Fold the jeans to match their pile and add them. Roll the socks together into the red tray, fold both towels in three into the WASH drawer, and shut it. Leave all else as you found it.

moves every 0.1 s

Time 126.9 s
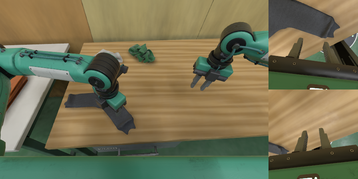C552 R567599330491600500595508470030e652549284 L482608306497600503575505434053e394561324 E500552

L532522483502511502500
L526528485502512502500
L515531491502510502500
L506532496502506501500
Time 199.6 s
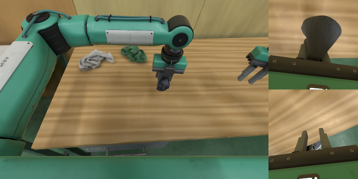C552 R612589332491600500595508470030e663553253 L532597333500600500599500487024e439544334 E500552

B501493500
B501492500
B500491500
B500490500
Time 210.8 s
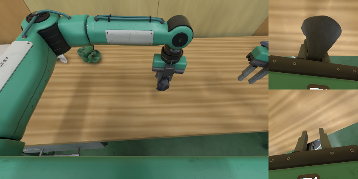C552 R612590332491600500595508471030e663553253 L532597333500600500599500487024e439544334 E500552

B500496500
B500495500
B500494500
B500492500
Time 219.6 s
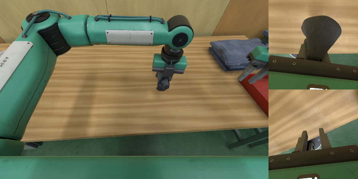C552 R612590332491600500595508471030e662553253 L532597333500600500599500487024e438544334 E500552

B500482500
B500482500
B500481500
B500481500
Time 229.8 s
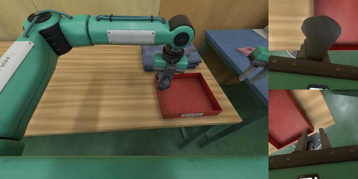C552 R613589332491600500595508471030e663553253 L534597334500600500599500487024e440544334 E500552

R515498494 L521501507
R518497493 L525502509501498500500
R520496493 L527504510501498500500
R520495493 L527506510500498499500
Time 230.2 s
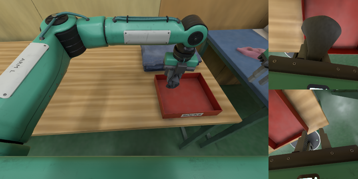C552 R621589330491600500595509471030e663554247 L544598338499600500600501490024e450545334 E500552

R520495493 L526509509500498499500
R520495492 L525511508501497499500
R521495492 L523514507501496500500e527507495
R522494492 L521516506501496500500e524506494
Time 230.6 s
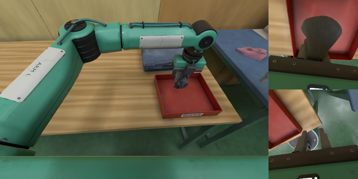C552 R630587327491600500595509471030e664555242 L555604342499600500600501495024e461549332 E500552

R520493493 L518521504501496499500
R518493493 L514525503500496499500
R513493495 L510526502500496500500
R509495496 L507527501500496500500
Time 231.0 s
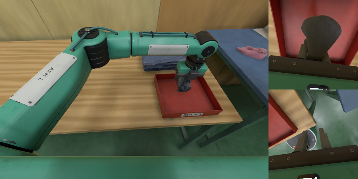C552 R637584325491600500595508471030e664556238 L561614344500600500600500501024e468553331 E500552

R505496497 L506528500
L504529500501498500500
L503526499
R499499499 L501523499e505512497
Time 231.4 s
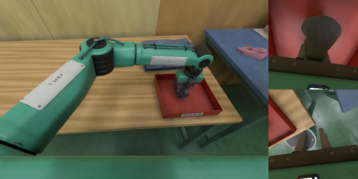C552 R638584325491600500595508471030e664556238 L563626344500600500600500504024e471560330 E500552

L500519499e505508498
Re500500501 L499514499
L500507499
L499500499
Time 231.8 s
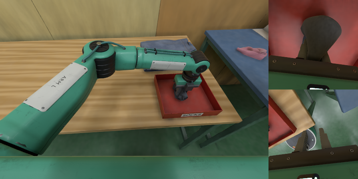C552 R638584325491600500595508471030e664556238 L563632344500600500600500504024e472562329 E500552

R499499498
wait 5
R499498499
hold
hold
hold
L499500499500500500540
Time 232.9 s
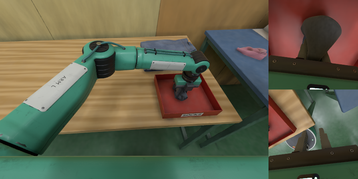C552 R639584324491600500595508471030e664556238 L563632344500600500600500504024e472562329 E500552

L499500499500500500540
L499499499500500500537
hold
hold
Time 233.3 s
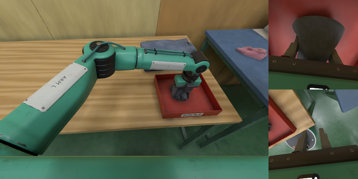C552 R639584324491600500595508471030e664556238 L563632344500600500600500504065e472563329 E500552

hold
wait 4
L500493499
L500486499
L499478499
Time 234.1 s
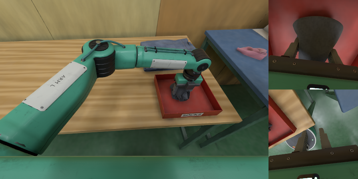C552 R639584324491600500595508471030e664556237 L563628344499600500600501504066e472561329 E500552

L499474499
L499471499
L499472499
L499472500
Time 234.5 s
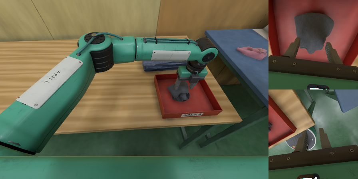C552 R639584324491600500595508471030e664556237 L563617344500600500600500504065e471556330 E500552

L499473499
L498473499
L496473499
L495474499500500499500e496485500
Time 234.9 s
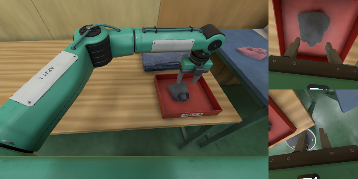C552 R639584324491600500595508471030e664556237 L563606344500600500600500504065e470551330 E500552

L494477499
L495482499
L496487499
L497493499
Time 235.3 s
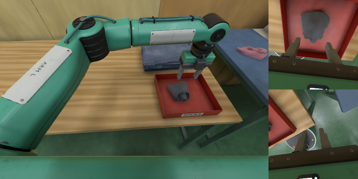C552 R639583324491600500595508471030e664556238 L561599344500600500600500504065e468545330 E500552

L498497499
hold
hold
R489497503500500500510 L488494498500500500475
R479495508 L475488498
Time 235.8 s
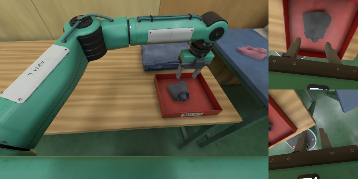C552 R636583326491600500595508471040e663556239 L558597344500600500600500504051e466545331 E500552

R468493513 L462482500
R464492515 L456480500
R463492516e497490529 L453479500e459489506
R464492515 L454480500e457487503
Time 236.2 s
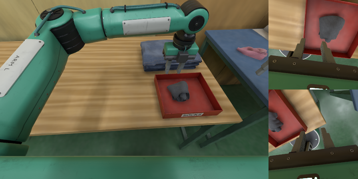C552 R622581332492600500595508471040e663554249 L540590344500600501600499504040e450542333 E500552

R464493515 L453482501
R465495515 L451485501
R465495516500499500500 L450487502
R466495516500497499500 L449489502
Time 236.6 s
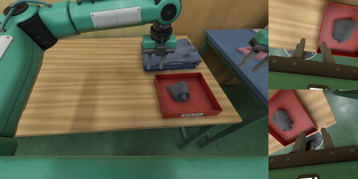C552 R609579338491600499595508471040e661550262 L523585345501600501600499504040e430539333 E500552

R468496515501495499500e490491531 L449491503
R469496515501494499500e489489530 L449492504
R470496515501494499500 L450492505
R470496515501494498500 L450492507
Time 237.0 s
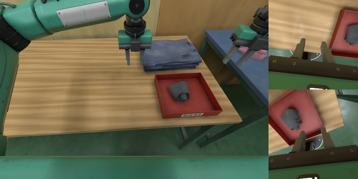C552 R596578344493600500597507479040e656546274 L502581347500600501600500504040e411539329 E500552

R471497514500494498500 L450493508e460500486
R472497514500494499500 L450494508e461499484
R472498513501494499500 L450494509
R473498513501494498500 L450494510
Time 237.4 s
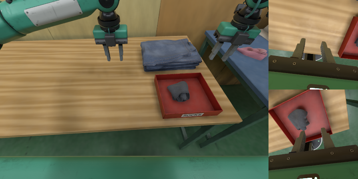C552 R585577350496600499599504487040e651544286 L481579350500600501600500504040e394539322 E500552

R474497513501494498500 L450495511
R475497513500494499500 L451496512
R476498513500495499500 L451496512
R477498512501495499500 L452496512e473502480
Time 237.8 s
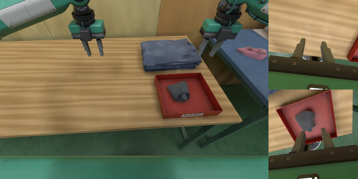C552 R573577357498600499600502496040e644542296 L458577356500600501600500504040e379542313 E500552

R480498511501495499500 L456498512e476501481
R483498509501495499500 L460498511
R487499508500496499500 L468499509
R491500505500497499500 L476499506
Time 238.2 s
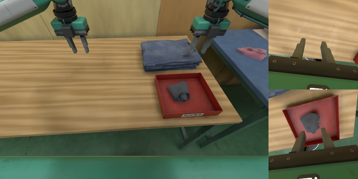C552 R567576361500600500600500503040e638541303 L443577361500600500600500504040e371542306 E500552

R495500502 L487499503
hold
hold
R501499499
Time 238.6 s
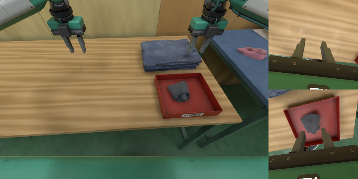C552 R566577361500600500600500504040e637541304 L441577362500600501600500504040e369543305 E500552

hold
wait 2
R501499499 L501499499
hold
hold
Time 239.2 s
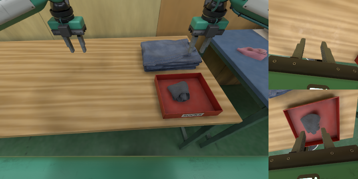C552 R566577361500600500600500504040e637541304 L441577362500600501600500504040e370543305 E500552

hold
hold
L500499499 B500502500
B500505500
B500510500
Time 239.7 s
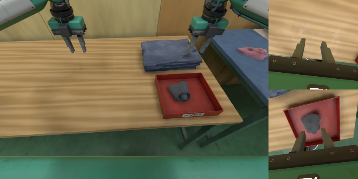C552 R566577361500600500600500504040e637541304 L441577362500600501600500504040e370543305 E500552

B501514500
B501519500
B501523500
B501526501
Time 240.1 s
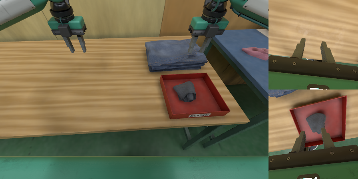C552 R566577361500600500600500504040e637541304 L441577362500600501600500504040e369543305 E500552

B501529501
B501534501
B501538500
B502542500
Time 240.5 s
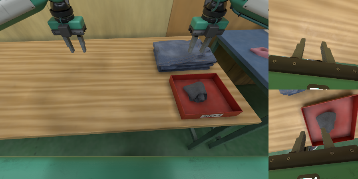C552 R566577361500600500600500504040e639541304 L441577362500600501600500504040e371543305 E500552

B502545500
B502549501
B502551501
B502554501
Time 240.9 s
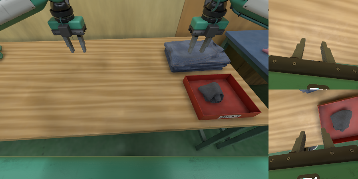C552 R566577361500600500600500504040e640541304 L441577362500600501600500504040e372543305 E500552

B502558501
B502560501
B502563501
B502565501
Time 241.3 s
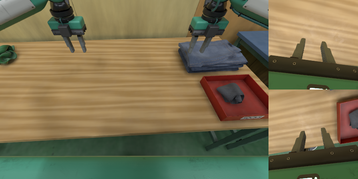C552 R566576361500600500600500504040e637541304 L441577362500600501600500504040e370543305 E500552

B502569501
B503570501
B503571501
B503573501
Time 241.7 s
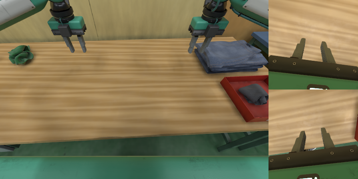C552 R566576361500600500600500504040e637541304 L441577362500600501600500504040e370543305 E500552

B502575501
B502577501
B503576501
B503577501
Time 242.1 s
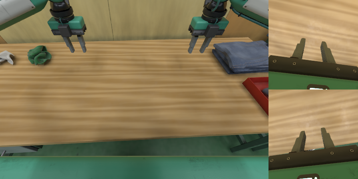C552 R566576361500600500600500504040e637541304 L441577362500600501600500504040e370543305 E500552

L500500500499500500500 B503577501
L501499499 B503579501
B503579501
B503579501
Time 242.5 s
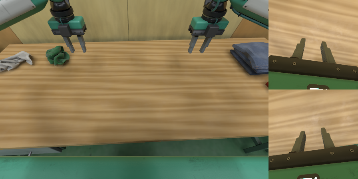C552 R566577361500600500600500504040e641541304 L441577362500600500600500504040e374543305 E500552

B503578501
B503578501
B503578501
B502577501
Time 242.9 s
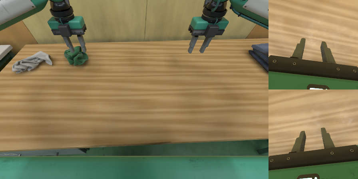C552 R566576361500600500600500504040e641541304 L441577362500600500600500504040e374543305 E500552

B502574501
B502574501
B503570501
B503570501
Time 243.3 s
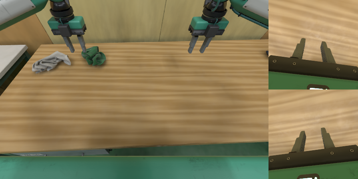C552 R566576361500600500600500504040e641541304 L441577362500600500600500504040e373543305 E500552

B503567501
B502566501
B502563501
B502561501
